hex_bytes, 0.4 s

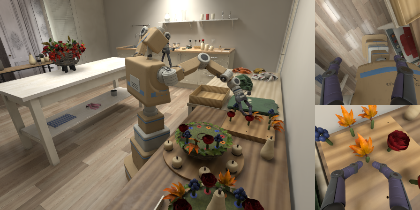R 593 577 1064, 31 76 -58, -88 0 -47, 22, tips 0 -20 146, 0 19 147. L 66 333 1600, 0 100 0, 48 0 -88, 126, tips 0 75 146, 0 -74 147. Base. Camera 648, -2 42 91, 100 4 0

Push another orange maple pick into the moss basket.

84A7F98E2800800800EE68008588008007918028018057FF800800800000800800800800800800800800800
